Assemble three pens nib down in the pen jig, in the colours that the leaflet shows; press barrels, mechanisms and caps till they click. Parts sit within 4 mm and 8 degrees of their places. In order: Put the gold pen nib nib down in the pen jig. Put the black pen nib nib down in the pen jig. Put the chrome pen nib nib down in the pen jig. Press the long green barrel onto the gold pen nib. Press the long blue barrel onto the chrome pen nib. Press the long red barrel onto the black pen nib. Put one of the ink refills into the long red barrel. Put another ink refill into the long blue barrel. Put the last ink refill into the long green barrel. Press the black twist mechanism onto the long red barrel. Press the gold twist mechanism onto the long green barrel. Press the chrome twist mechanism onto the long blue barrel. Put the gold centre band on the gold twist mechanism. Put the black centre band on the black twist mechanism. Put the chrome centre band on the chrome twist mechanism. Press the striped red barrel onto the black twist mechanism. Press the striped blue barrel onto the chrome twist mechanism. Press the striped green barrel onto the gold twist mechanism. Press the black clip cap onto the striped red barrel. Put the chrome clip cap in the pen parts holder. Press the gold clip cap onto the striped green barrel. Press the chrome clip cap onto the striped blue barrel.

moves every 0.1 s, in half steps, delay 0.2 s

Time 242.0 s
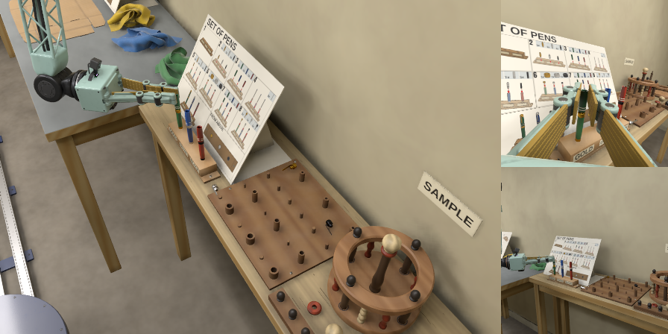C545 R440683496598499482482500402014e362566520

R500514500
hold
hold
hold
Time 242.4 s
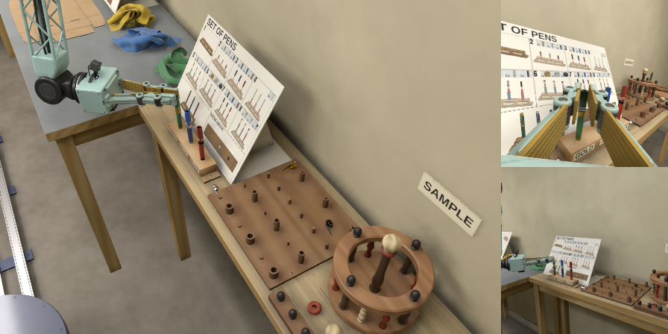C545 R440683496598498482482500402014e362568521

hold
R502506499
R502502499
R502496499
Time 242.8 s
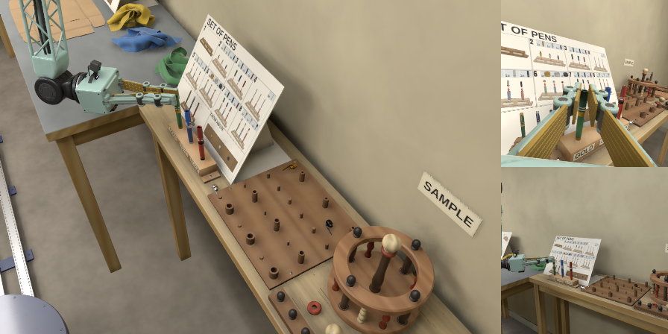C545 R440683496598498482482500402014e362567520

R500492500
hold
hold
hold
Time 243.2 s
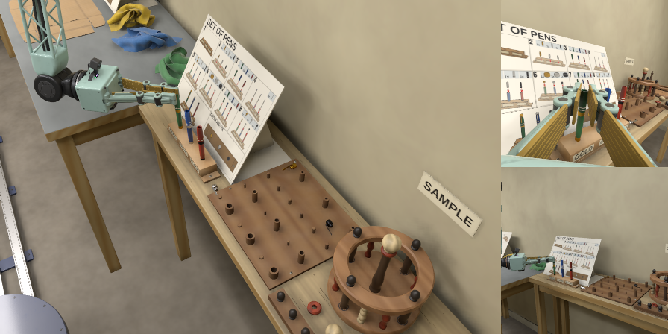C545 R440682496598500482482500402014e361565519

hold
hold
R500502500
R500504500
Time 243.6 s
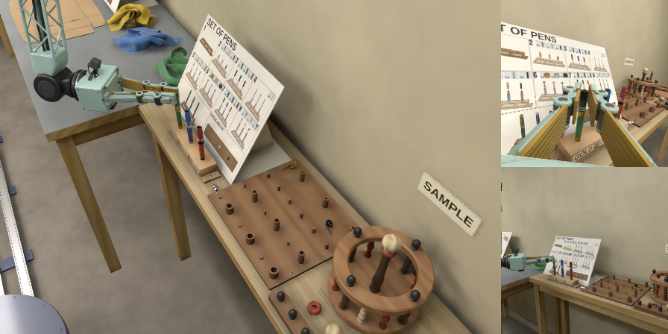C545 R440682496598499482482500402014e361565519

R500506500
R500506500500500500510
R500504500500500500509
hold
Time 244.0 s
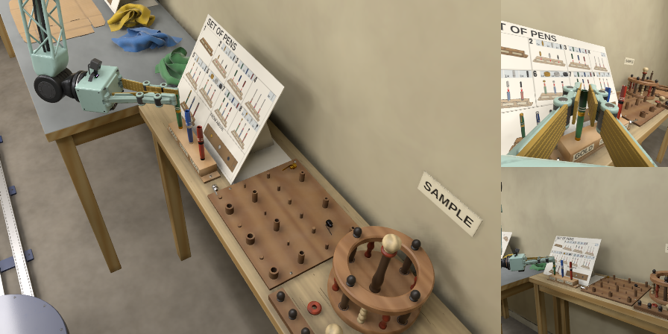C545 R440683496598499482482500402014e362566520

hold
hold
hold
R492496503
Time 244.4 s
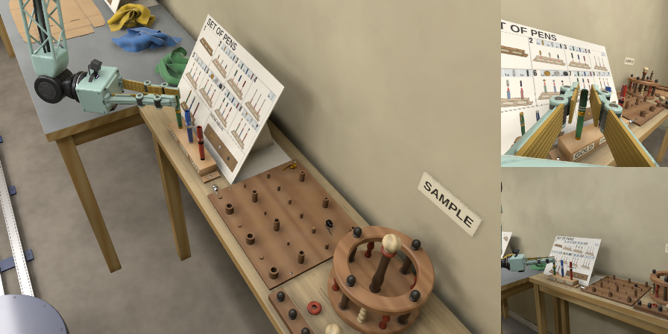C545 R440683496598499482482500402024e362566520

R483490499503500501500
R472470484516500503500
R468448466531500504504
R475434451545502508500
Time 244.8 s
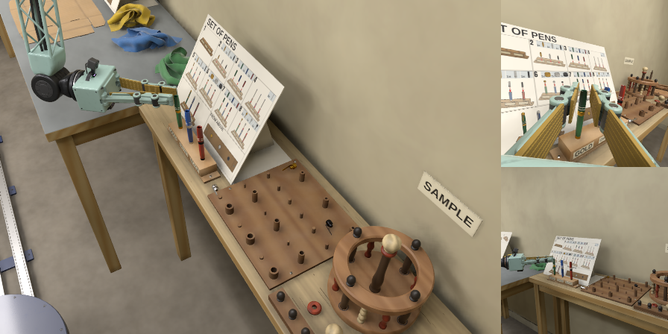C545 R437681495598501482482504402024e358562519

R489434442552506510500
R502436436556508511500
R513440439561510511500
R523446437561512511500
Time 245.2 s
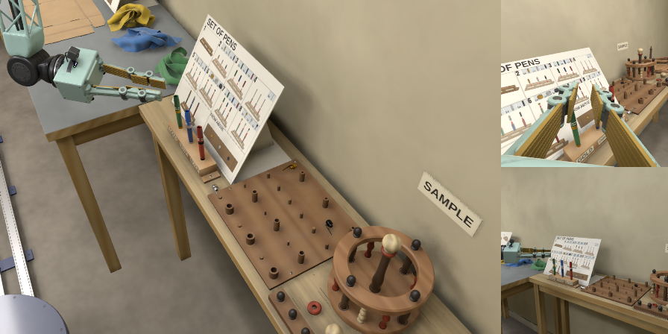C545 R434667483598513484480538410028e355538506

R532452437563516513500
R541456438565518512500
R549458437566520514500
R557464437568522515500
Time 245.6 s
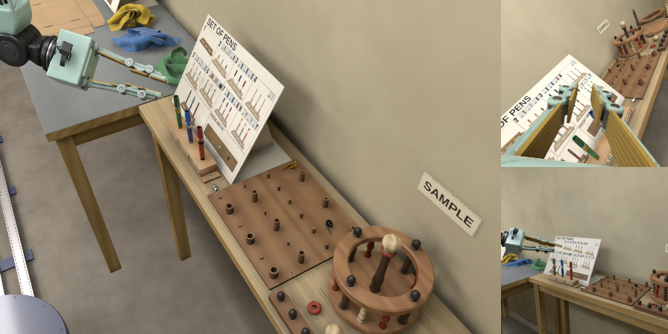C545 R440657470595528484468573439028e358515481

R561470437568524515500
R565476441566526516500
R568482444564528516500
R572486444563532517500
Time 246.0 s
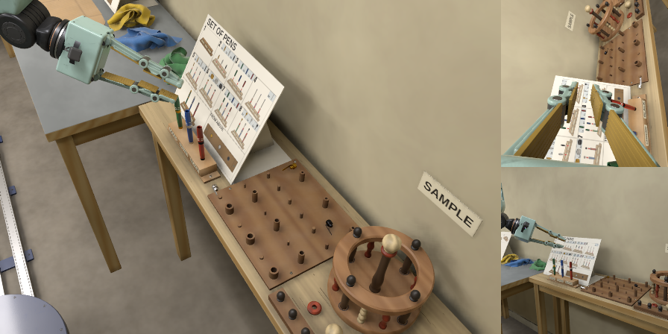C545 R453650457588545486454588488028e360497452

R581492446563536519500
R585496444565540518500
R590500443565544518500
R594506446564546521500
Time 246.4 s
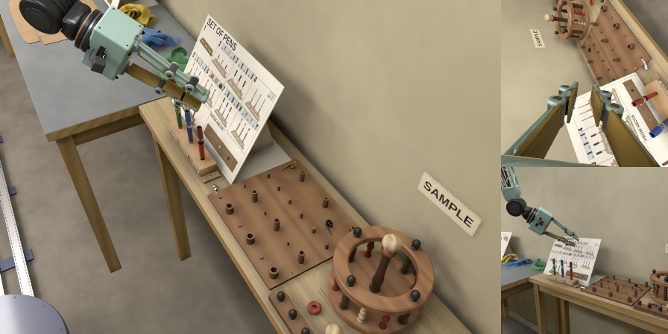C545 R469649445579561488449575541028e362490430

R594512448559550520500
R589516451554550518500
R575518465543540515500
R558516472534532512500
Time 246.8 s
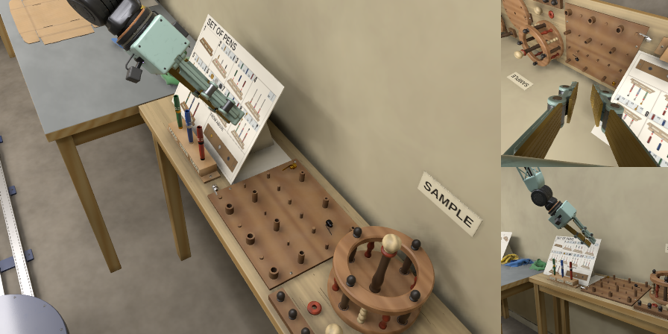C545 R489651434565575491465541584028e370491417

R544512479524526509500
R539514483519522506500
R537514484516522505500
R534510487516520505500
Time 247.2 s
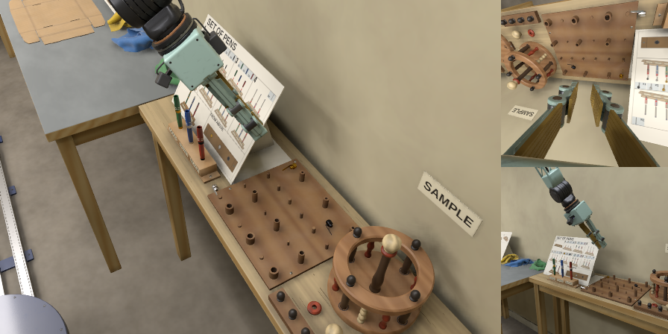C545 R499655429557582494482520596028e379494412

R534510487515520506500
R533512485515522508500
R535516486515522508500
R539518485517524507500
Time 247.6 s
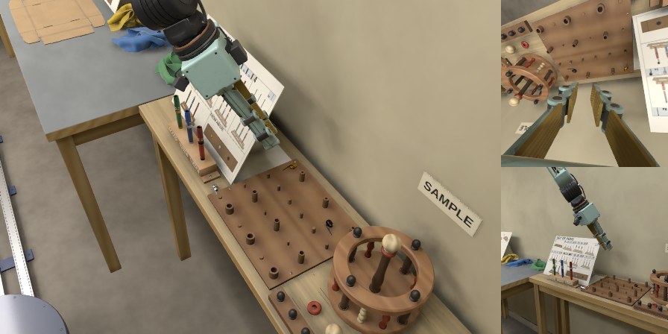C545 R506657425552586495497508600028e385498410

R543524484520528508500
R546530480521534512500
R558540477524542515500
R568552475527552516500
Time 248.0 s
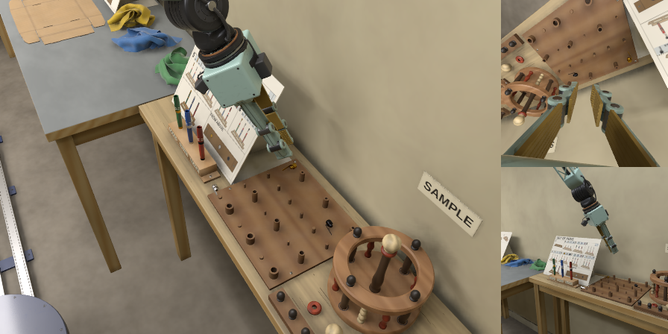C545 R515662422544590496518495598028e394505408

R571566474527560518500
R572578476528564520500
R567592480526564521500
R558600483521564520500
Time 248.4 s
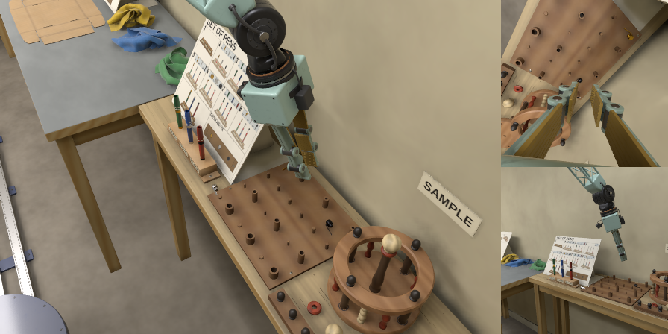C545 R530675417528596499559484579028e414522404

R545600489516558516500
R532592494513548513500
R518570498509534508500
R510546499505520503500
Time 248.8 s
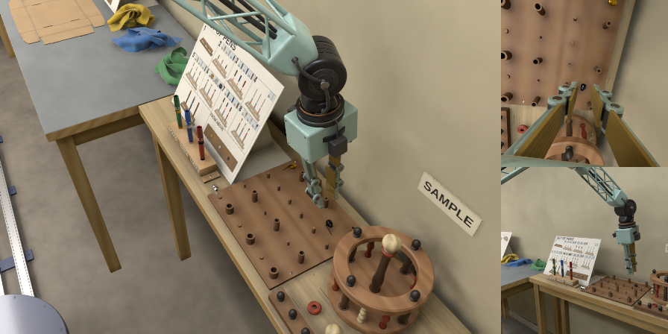C545 R540696414512599503589488544028e432546401

R504524501502510499500
R500508500
hold
hold
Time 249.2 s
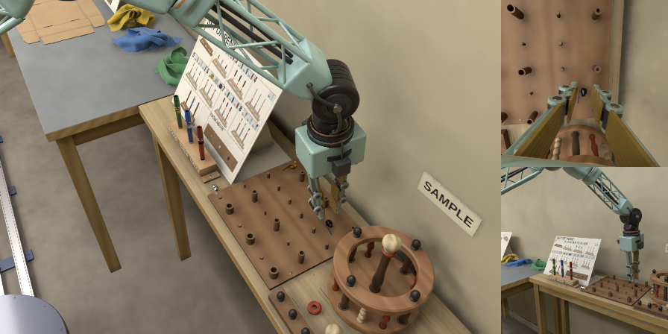C545 R541702414510599504593489535028e435551401

R500502500500500500500
R501516502
R503528501
R503536501
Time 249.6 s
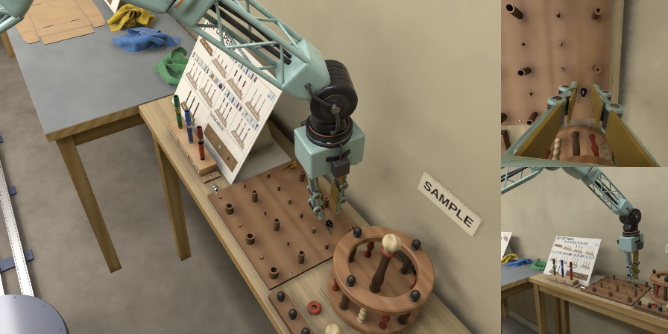C545 R541703414511599504593489535028e436552401

R503532501500500500500
R503522501
R500514500
R500506500
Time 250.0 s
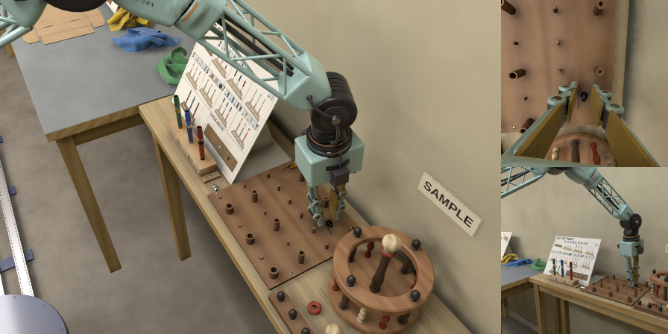C545 R541710414510599504593489535028e438556402

R500502500
hold
R500500500500500500472
hold
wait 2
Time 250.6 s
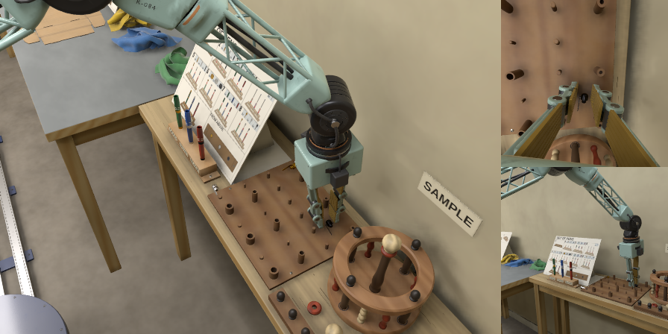C545 R541711414510599504593489535028e438557402

hold
hold
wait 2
R500492500
R500482500
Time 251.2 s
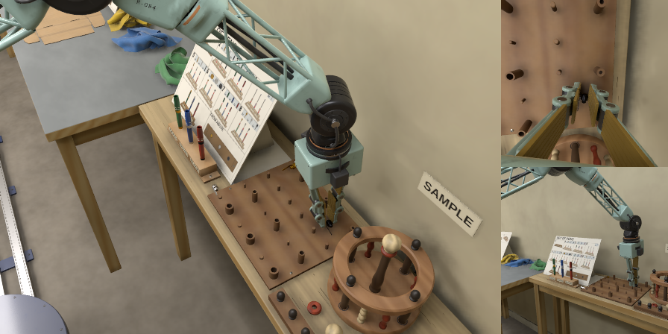C545 R541711414510599504593489535017e438557402

R500464500
R497448499501500502500
R492422496509496509500
R483402493518494517500
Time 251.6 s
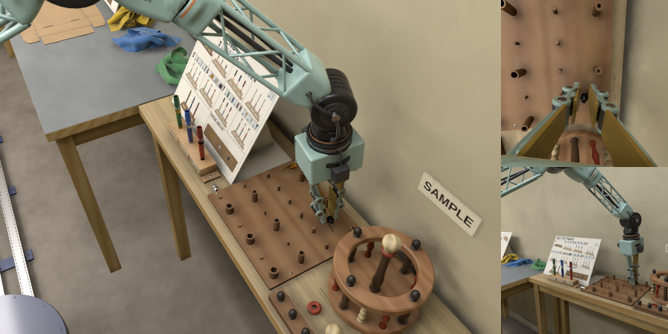C545 R541704414511599504593489535017e436552401

R464394499530490528500
R445396512539488534500
R430410525544486536500
R419426535549486539500
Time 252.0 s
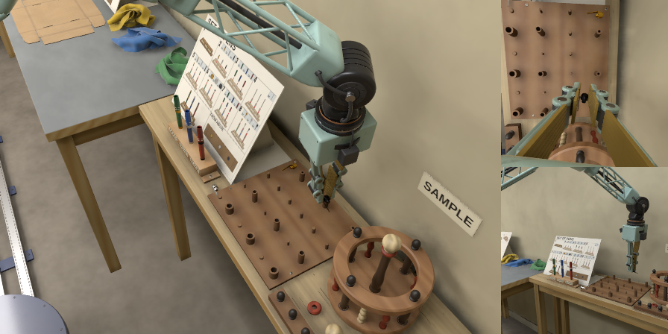C545 R534683415496598520592496539017e433546393

R412442546549486539500
R406452552551486540500
R399462559551486540500
R398472561551486538500
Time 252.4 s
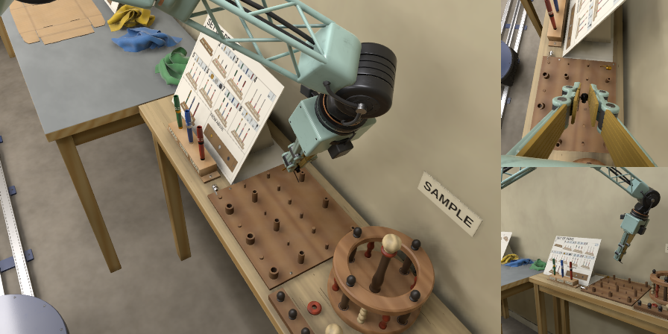C545 R516669424472584547588502547017e433547385

R397482566551486538500
R398488568551488538500
R399494569552488535500
R399502569552488535500
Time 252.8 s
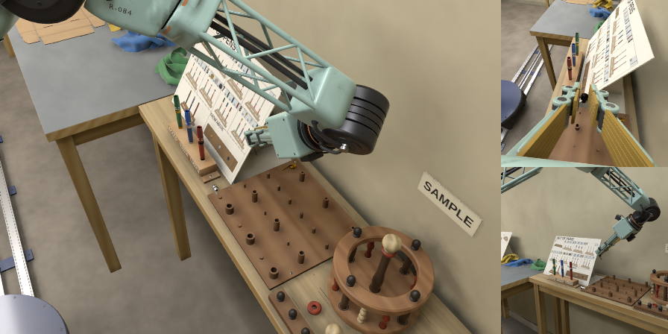C545 R495664438451556567583505556017e437553383

R401510571549490534500
R406516567549492534500
R422520556544492530500
R445524544535494522500
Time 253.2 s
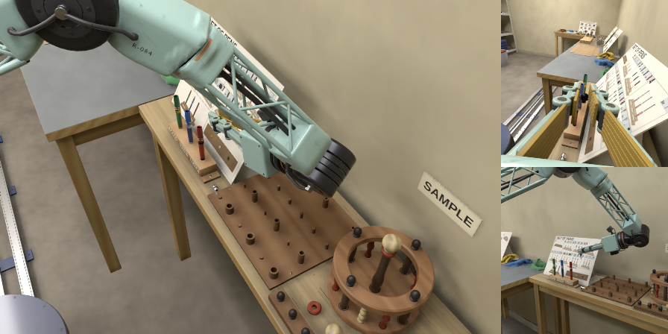C545 R474665453439519577578502562017e443565388

R470522525519496513500
R488518508506498506500
hold
hold
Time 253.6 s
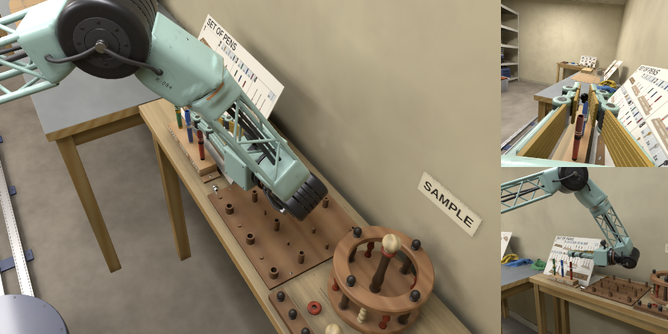C545 R466670459435500576576500565017e448577392

R500500500
hold
R500502500
R500514500
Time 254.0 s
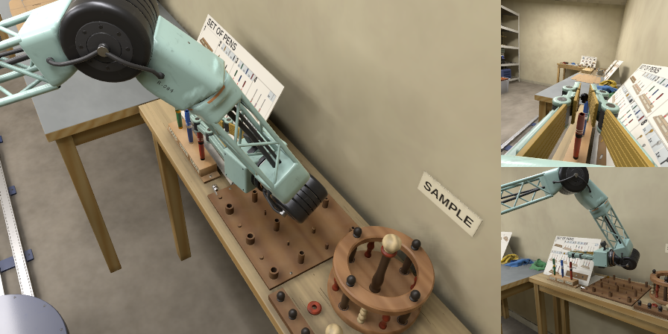C545 R466670459435500576576500565017e448577392

R501528497497502499500
R502534499
R500530500
R500520500
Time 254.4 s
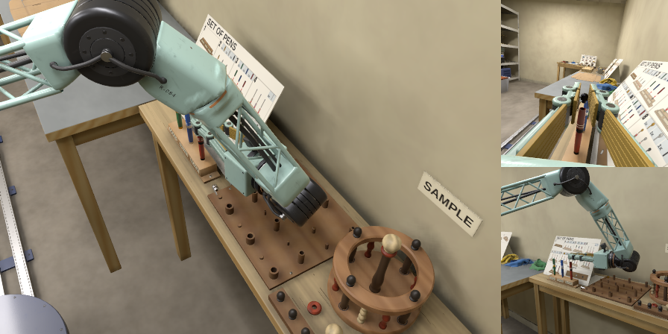C545 R466675458436501577577501564017e449580391

R500510500
hold
hold
hold
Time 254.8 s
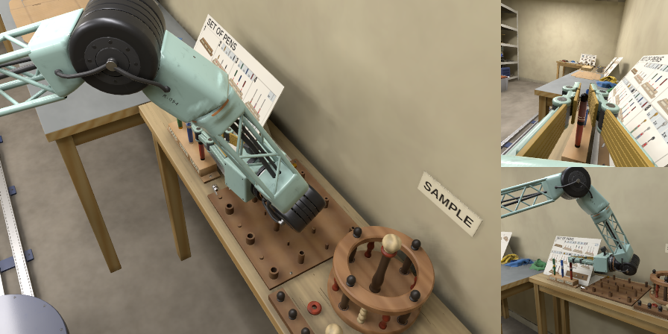C545 R466678458436501577577501564017e449582391

R500502500
R500506500
R498508501
R498510501
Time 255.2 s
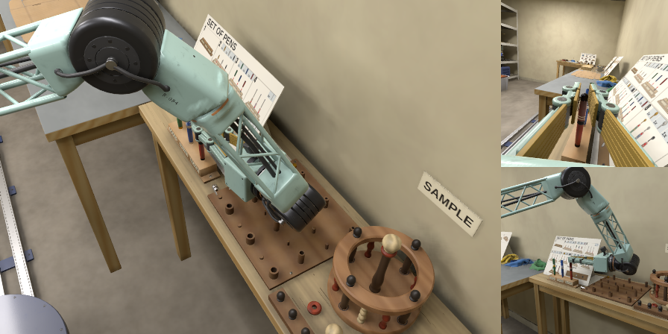C545 R466678458436501577577501564017e450582391

R500512500
hold
R500512500
hold
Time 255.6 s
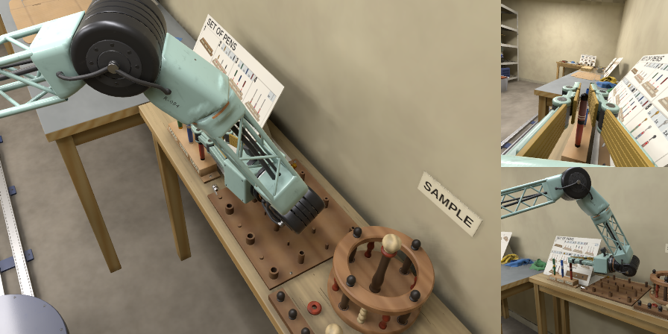C545 R466679458436500577577500564017e450584391

hold
hold
R500506500
R500500500
R500496500
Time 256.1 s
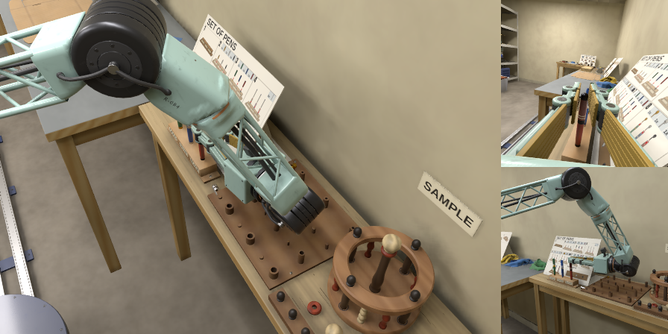C545 R466679458436500577577500564017e450584391

R500492500
R500492500
hold
hold
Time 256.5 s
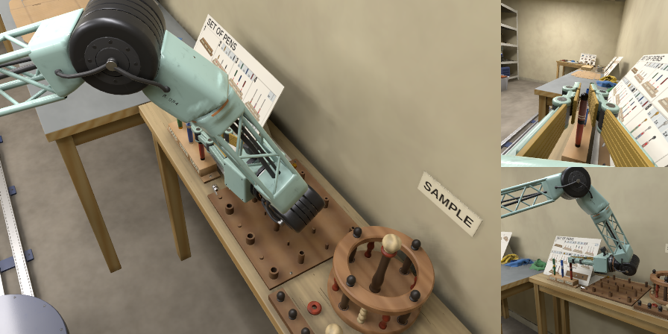C545 R466678458436502577577501564017e449582391

hold
R500504500499504503500
R500506500499508503500
R497506499499510503500
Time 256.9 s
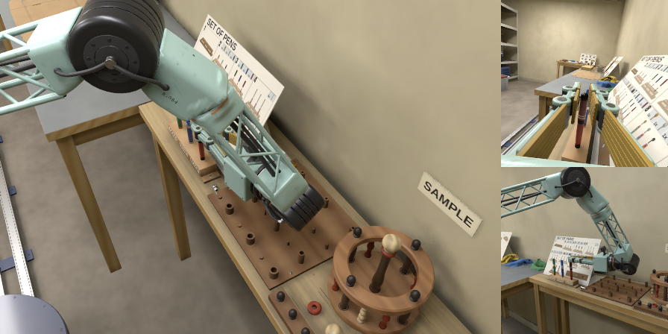C545 R466678459437501577577501563017e449582391

R497504499499508503510
R499502498498504501509
R500502500
hold
